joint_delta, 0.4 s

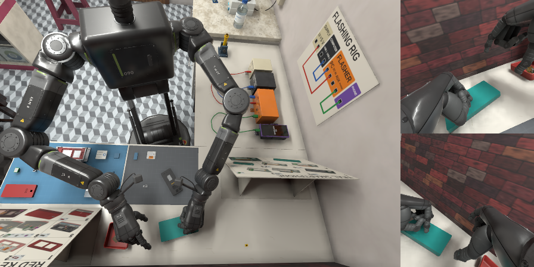R joints 64 38 -75 91 16 -39 78, 638 -115 95, 42 31 -85, 89 2 45, 57, tips 15 -2 124, 15 95 125, 6 44 74, -10 41 66, -22 39 60. L joints 82 18 -113 61 47 -4 76, 655 0 22, 15 -48 -86, -91 28 -32, 0, tips 21 -44 80, 17 -47 124, 6 -43 74, -10 -41 67, -22 -38 60. Torso joints 318. Base. Camera 632 16 825, -38 21 -90, 31 95 9

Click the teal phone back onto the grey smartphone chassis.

R500502501505499497501501t500500500i500500500m500500500r500500500l500500500 L505565570612448410501500t501499501i498496501m500500500r500500501l500500500 B500500500
